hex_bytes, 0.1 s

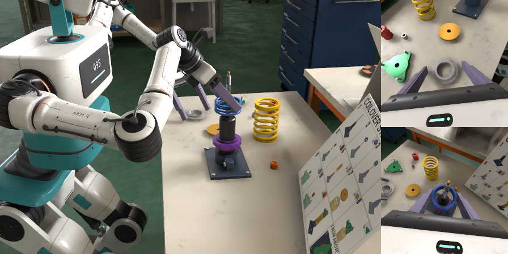R 100 462 1038, 59 76 26, 40 1 -92, 76. L 9 651 1372, 43 79 -44, -72 0 -69, 112. Base. Camera 670, -1 46 89, 100 2 0

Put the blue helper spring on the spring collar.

7468048DA8008008007A2800800800800800800200800800800
